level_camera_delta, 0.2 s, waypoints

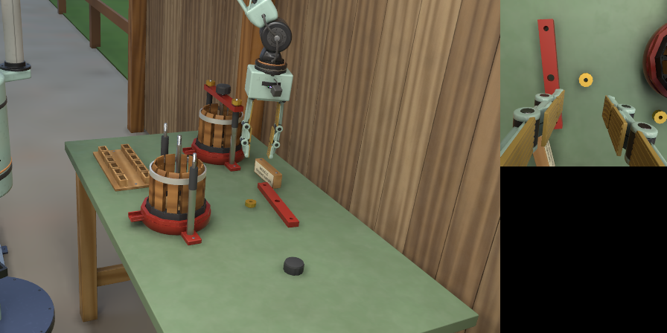R 87 643 1592, -3 100 0, -99 -3 -14, 58. Base. Camera 832, 4 40 91, 100 -9 0

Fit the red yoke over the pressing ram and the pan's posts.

R553538504500484496500 B500500500
